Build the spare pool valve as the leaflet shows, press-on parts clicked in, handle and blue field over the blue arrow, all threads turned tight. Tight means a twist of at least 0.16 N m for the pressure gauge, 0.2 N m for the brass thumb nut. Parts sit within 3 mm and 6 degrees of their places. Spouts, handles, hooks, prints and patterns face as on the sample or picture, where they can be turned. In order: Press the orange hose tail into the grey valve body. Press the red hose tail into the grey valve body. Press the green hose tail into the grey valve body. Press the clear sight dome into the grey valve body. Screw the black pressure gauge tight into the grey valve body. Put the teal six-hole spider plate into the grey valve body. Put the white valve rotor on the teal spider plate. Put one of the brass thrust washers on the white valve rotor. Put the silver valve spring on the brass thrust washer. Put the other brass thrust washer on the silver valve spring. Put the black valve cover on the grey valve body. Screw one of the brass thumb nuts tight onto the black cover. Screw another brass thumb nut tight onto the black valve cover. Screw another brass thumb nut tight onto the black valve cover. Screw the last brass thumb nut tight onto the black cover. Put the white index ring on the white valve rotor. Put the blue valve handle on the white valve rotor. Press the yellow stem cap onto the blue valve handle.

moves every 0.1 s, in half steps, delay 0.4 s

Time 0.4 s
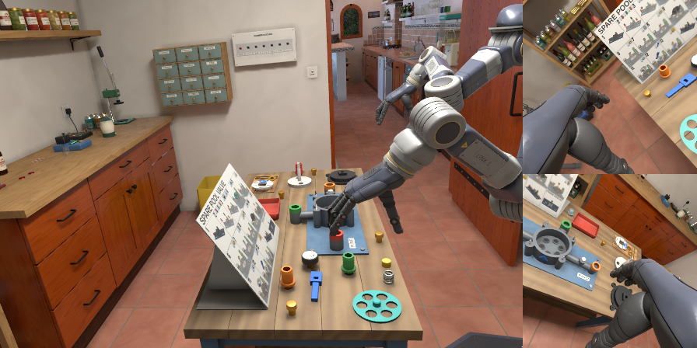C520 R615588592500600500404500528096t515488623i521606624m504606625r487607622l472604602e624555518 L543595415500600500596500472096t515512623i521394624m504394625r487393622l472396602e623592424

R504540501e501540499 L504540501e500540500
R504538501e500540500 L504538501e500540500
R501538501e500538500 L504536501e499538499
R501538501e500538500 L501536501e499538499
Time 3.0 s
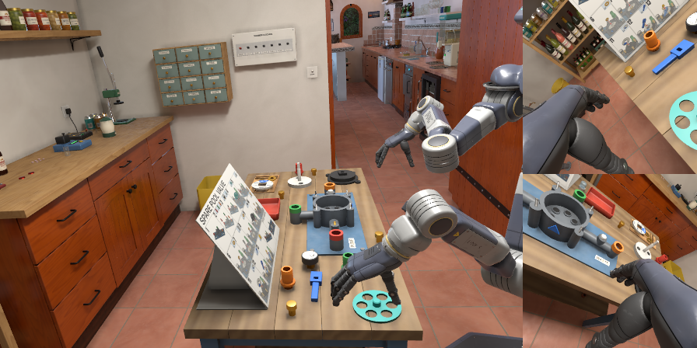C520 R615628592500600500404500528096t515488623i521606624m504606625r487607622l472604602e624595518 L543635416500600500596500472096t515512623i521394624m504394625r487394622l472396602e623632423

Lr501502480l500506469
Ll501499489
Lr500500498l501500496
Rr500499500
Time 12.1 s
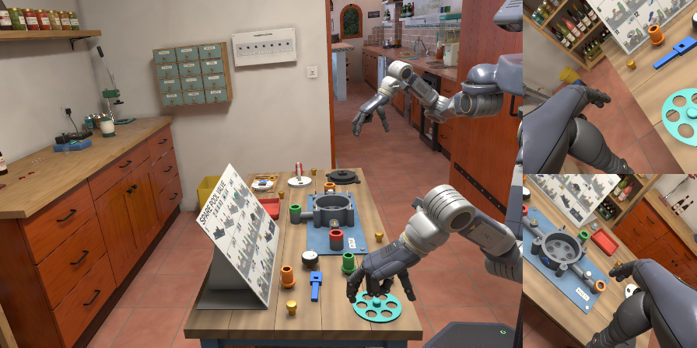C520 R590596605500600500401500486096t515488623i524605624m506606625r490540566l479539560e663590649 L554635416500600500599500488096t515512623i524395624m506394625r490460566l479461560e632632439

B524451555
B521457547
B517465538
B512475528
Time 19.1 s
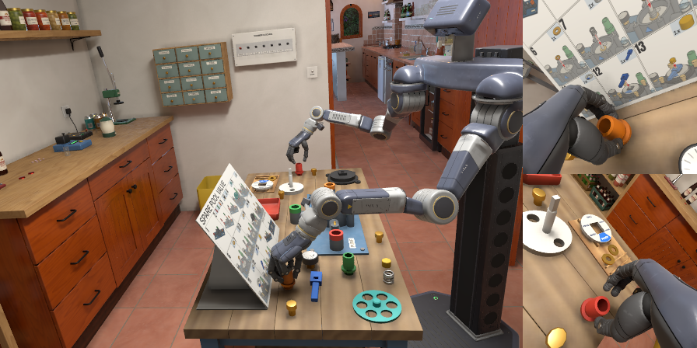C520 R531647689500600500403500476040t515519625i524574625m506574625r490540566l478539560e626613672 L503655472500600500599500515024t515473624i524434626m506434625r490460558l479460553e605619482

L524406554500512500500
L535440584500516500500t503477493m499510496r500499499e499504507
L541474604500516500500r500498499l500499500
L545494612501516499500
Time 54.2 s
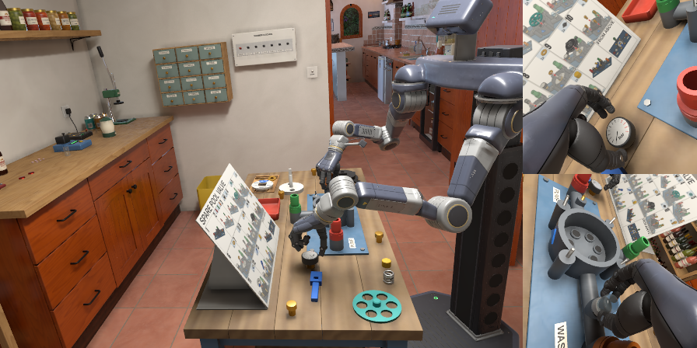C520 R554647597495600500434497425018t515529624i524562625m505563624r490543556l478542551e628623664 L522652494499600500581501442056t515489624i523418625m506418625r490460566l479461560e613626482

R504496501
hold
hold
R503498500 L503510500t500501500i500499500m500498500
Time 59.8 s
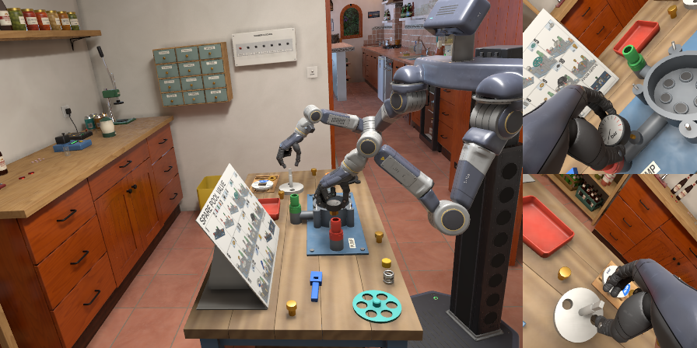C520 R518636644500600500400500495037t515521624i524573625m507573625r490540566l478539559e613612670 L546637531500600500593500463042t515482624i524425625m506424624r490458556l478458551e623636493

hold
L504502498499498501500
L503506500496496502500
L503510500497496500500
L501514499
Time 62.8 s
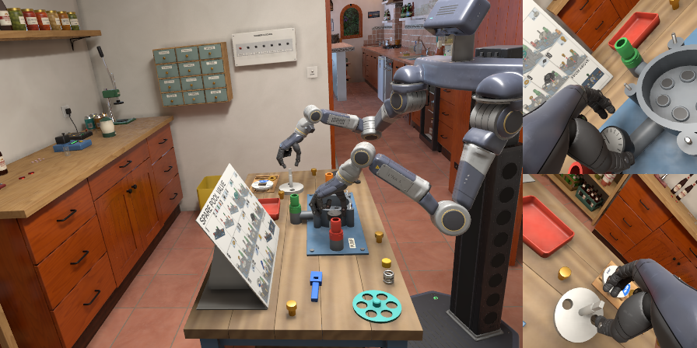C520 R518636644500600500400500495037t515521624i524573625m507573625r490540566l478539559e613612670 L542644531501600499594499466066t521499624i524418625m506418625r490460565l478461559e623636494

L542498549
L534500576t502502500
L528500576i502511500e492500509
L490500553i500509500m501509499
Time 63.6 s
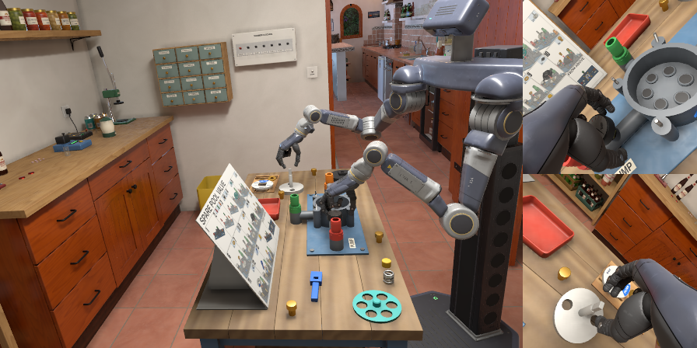C520 R518636644500600500400500495037t515521624i524573625m507573625r490540566l478539559e614612671 L550644537500600499594500466055t515488624i524419625m506417625r490460566l479461559e627639496

L484500437t491492500
L514500443t491487500
L551500457t496491500
L555498504t500498500
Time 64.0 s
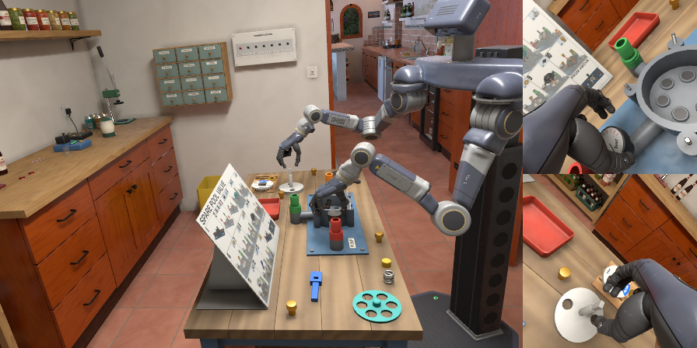C520 R518636644500600500400500495037t515521624i524573625m507573625r490540566l478539559e613612670 L542644531501600499594499466066t521499624i524418625m506418625r490460566l479461559e623636493

L541498550t502501500
L534500576t502502500
L528500576i501511501
L490500553i500510500m501509500
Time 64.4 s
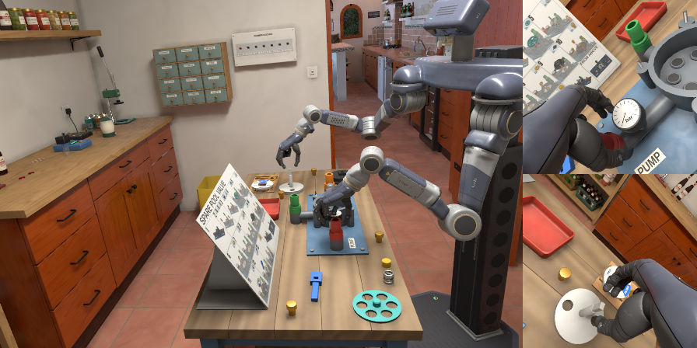C520 R518636644500600500400500495037t515521624i524573625m507573625r490540566l478539559e613612670 L548644523499600499594500467055t513486624i523415625m506418625r490460566l479461559e630639493

L447500520i500502500m501508500
L445500483i500499500m500502500
L466500457
L477498439t497498500m500499500
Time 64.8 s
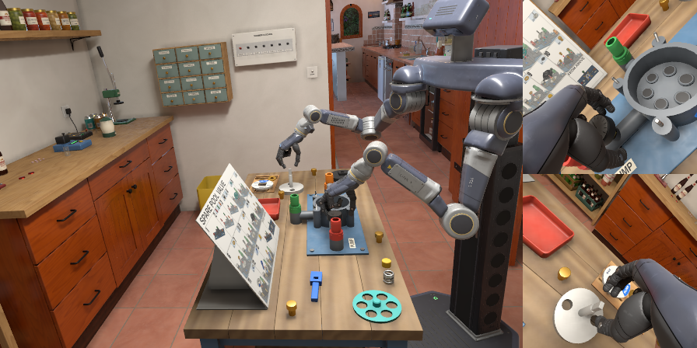C520 R518636644500600500400500495037t515521624i524573625m507573625r490540566l478539559e614612671 L550644537500600499594500466055t515488624i524419625m506416625r490460566l479461559e628639496

L484498437t492492500
L514500443t492487500
L550502459
L555498504t500499500
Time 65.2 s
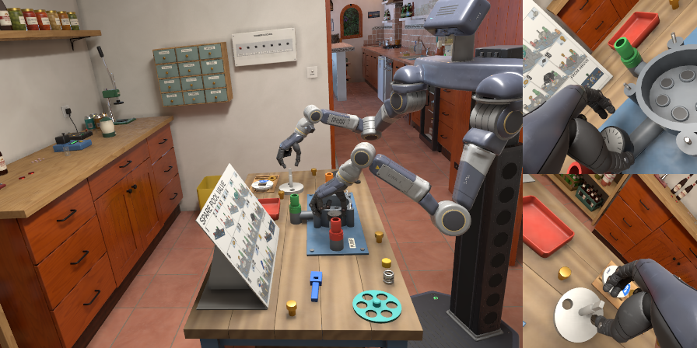C520 R518636644500600500400500495037t515521624i524573625m507573625r490540566l478539559e613612670 L542644531501600499594499466065t521499624i524418625m506418625r490460566l479461559e623636494

L542498549t502501500
L534500576t502502500
L531500576i502511500e496500510
L508500548i500510500
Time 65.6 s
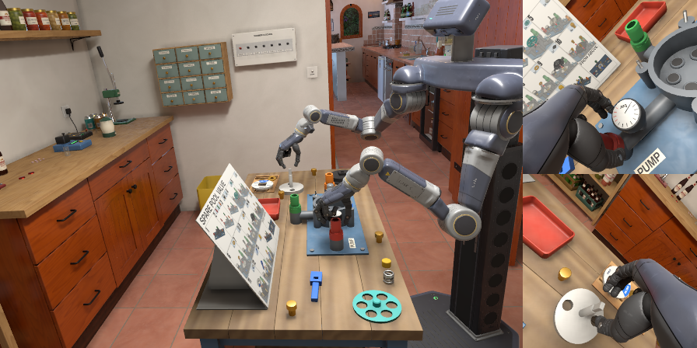C520 R518636644500600500400500495037t515521624i524573625m507573625r490540566l478539559e613612670 L548644523499600499594500467055t513487624i523416625m507418625r490460566l479461559e630639493

L478500510i500502500m500508499
L468500476i500499500m500502500
L475500456
L488498465m500499500
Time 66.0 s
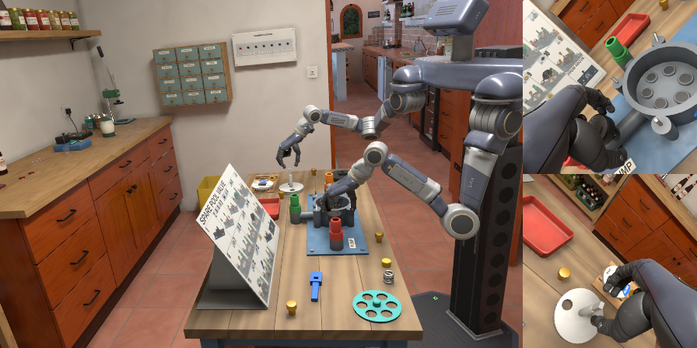C520 R518636644500600500400500495037t515521624i524573625m507573625r490540566l478539559e614612670 L552644537500600499594500466055t515488624i524419625m507416625r490460566l479461559e629639496

Lm500499500
hold
hold
L493500475
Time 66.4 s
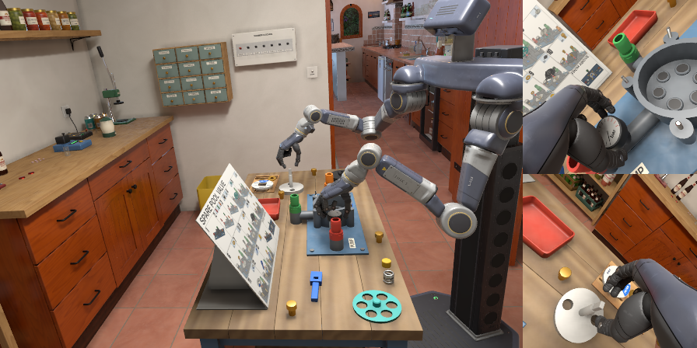C520 R518636644500600500400500495037t515521624i524573625m507573625r490540566l478539559e613612670 L546644530500600499594500466055t515489624i524418625m506418625r490460566l479461559e627638494

L487500451
L503498452
L525498472
L535498512
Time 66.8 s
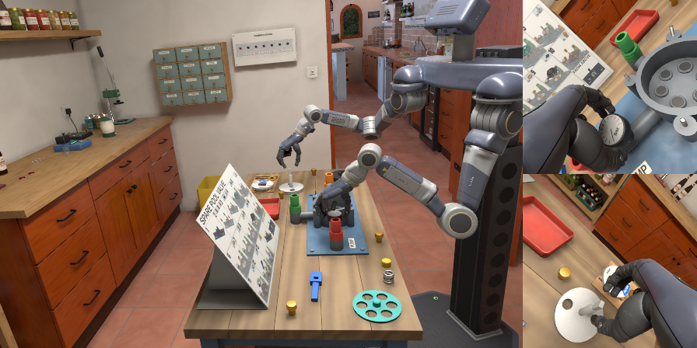C520 R518636644500600500400500495037t515521624i524573625m507573625r490540566l478539559e613612670 L545644529500600499594500466055t515489624i524418625m506418625r490460566l479461559e627638493

L531500552
L533502577
L528500576i501511501
L490500553i500510501m501509500
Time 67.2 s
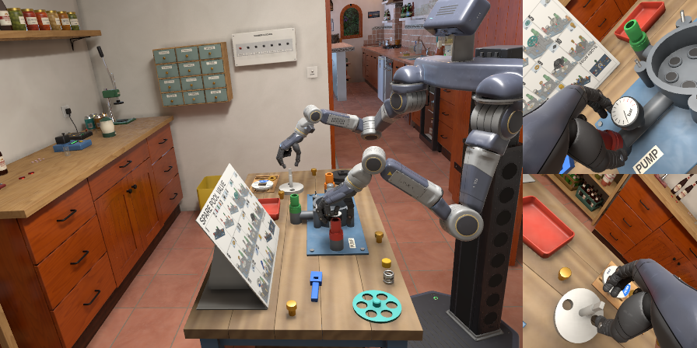C520 R518636644500600500400500495037t515521624i524573625m507573625r490540566l478539559e613612670 L548644523499600499594500467057t515489624i523415625m506418625r490460566l479461559e630639493

L447500520i500502500m500508499
L445500483i500499500m500502500
L466500457
L477498442m500499500
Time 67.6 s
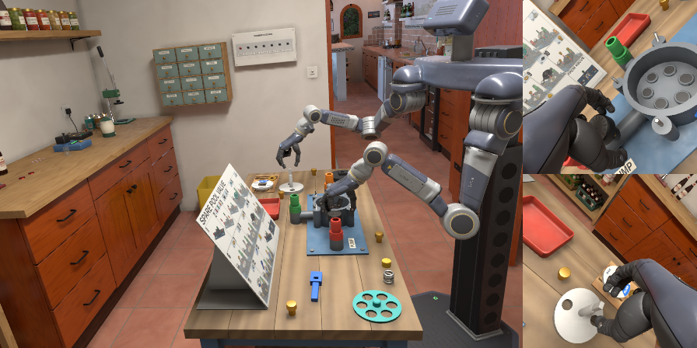C520 R519636644500600500400500495037t515521624i524573625m507573625r490540566l478539559e614612670 L548644538500600499594500466055t515489624i524420626m506417625r490460566l479461559e628639496

L484498437t492492500m500499500
L515500441t491487500
L551502457t496491500
L555498504t500498500
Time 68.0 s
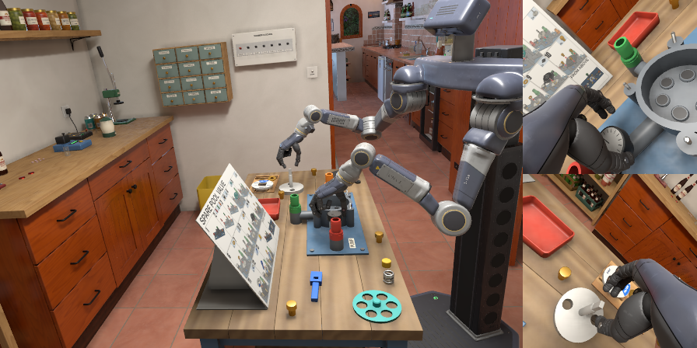C520 R518636644500600500400500495037t515521624i524573625m507573625r490540566l478539559e613612670 L542644531501600499594499466065t521499624i524418626m506418625r490460566l479461559e623636493

L541496550t502501500
L534500576t502502500e501502511
L531500576i502511500
L508500548i500510500m501509500
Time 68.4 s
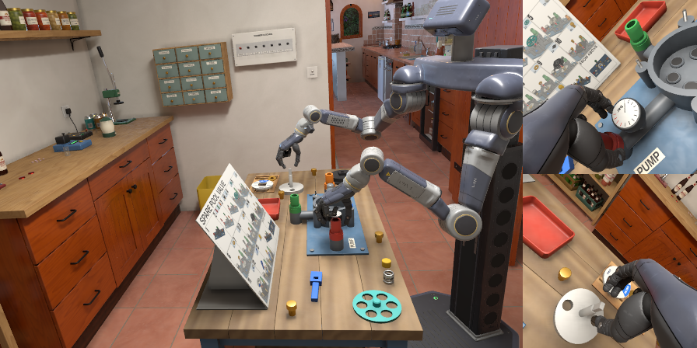C520 R518636644500600500400500495037t515521624i524573625m507573625r490540566l478539559e613612670 L548644523499600499594500467054t513486624i523415626m506418625r490460566l479461559e630639493

L477500511i500502500m501509500
L466500475i500499500m500503500
L475500456m500499500
L490500467m500499500
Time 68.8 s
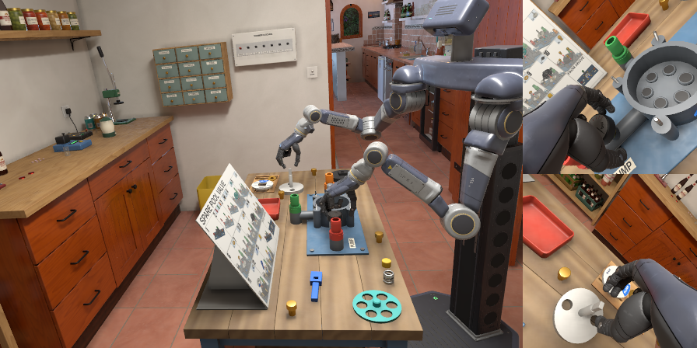C520 R518636644500600500400500495037t515521624i524573625m507573625r490540566l478539559e614612670 L552644537500600499594500466055t515488624i524419625m506416625r490460566l479461559e629639495

L499498489m500499500
hold
L503498500
L501500499501498501500
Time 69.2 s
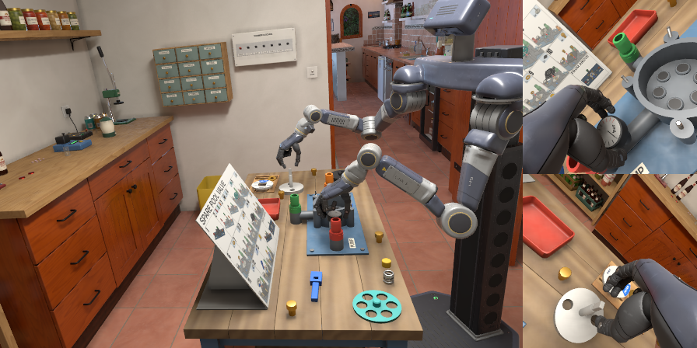C520 R518636644500600500400500495037t515521624i524573625m507573625r490540566l478539559e613612670 L546644530500600499594500466055t515488624i524418625m506418625r490460566l479461559e627638493

L501500499501486501500
L503498497500472500500
L503498500500456500500
L503500500500446500500
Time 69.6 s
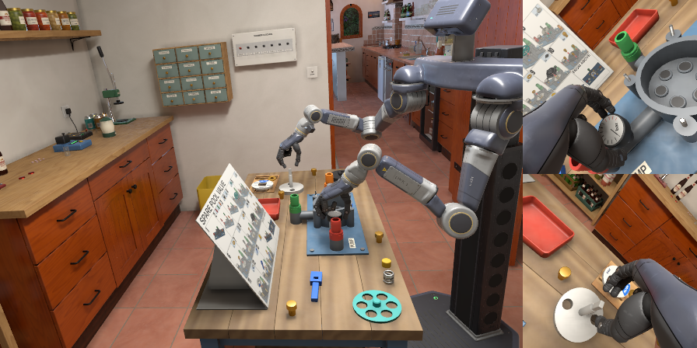C520 R518636644500600500400500495037t515521624i524573625m507573625r490540566l478539559e614612670 L546644530500600500594500466055t515488624i524418625m506418625r490460566l479461559e627638493

L503500500500452500500
L503498500500464500500
L501498499500482500500
hold
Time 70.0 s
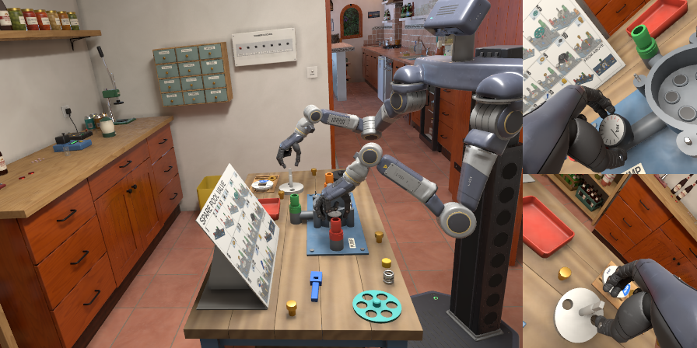C520 R518636644500600500400500495037t515521624i524573625m507573625r490540566l478539559e613612670 L546644530500600500600500497055t515488624i524418625m506418625r490460566l479461559e627639496

hold
L503500497500500500500
Lt500496500i500504500m500504500
L503498500500502500500t500495500i500505500m500505500
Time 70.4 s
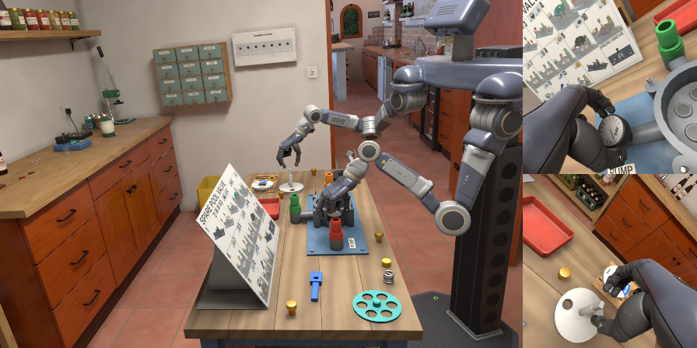C520 R518636644500600500400500495037t515521624i524573625m507573625r490540566l478539559e613612670 L546644530500600500599500513055t515488624i524418625m506418625r490460566l479461559e626638498

L503498500500506500500t500495500i500505500m500505500
L501498499500508500500t500496500i500505500m500505500
L501500499500506500500t500501500i500505500m500505500
L501500499500508500500i500505500m500505500
L504500498500512500500t500494499i500502499m500502499
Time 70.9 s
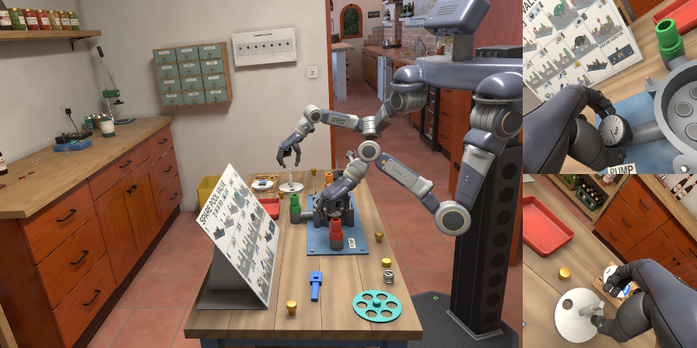C520 R518636644500600500400500495037t515521624i524573625m507573625r490540566l478539559e613612670 L546644530500600500599500511047t515485624i524422625m506422625r490460566l479461559e626638498

L504500498500524500500t501483498i499505499m500505498r500499498l500500498
L504498498500540500500t502474495i499510498m500510497r500500497l501500497
L503498500500562500500t502474495i499512498m500511497
L501498499501580501500t501474494i499515497m499513496r500500497l501499497
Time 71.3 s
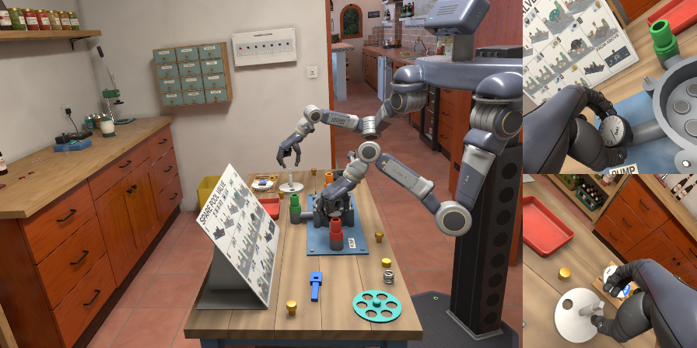C520 R518636644500600500400500495037t515521624i524573625m507573625r490540566l478539559e613612670 L546644530500600500600500504045t515486624i524425625m506426626r490460566l479461559e626638497

L501498499501588501500r500500497e482484463
L503498500500590500500l500500498
L503498500500590500500r500500497l500500498
L503498500501586501500
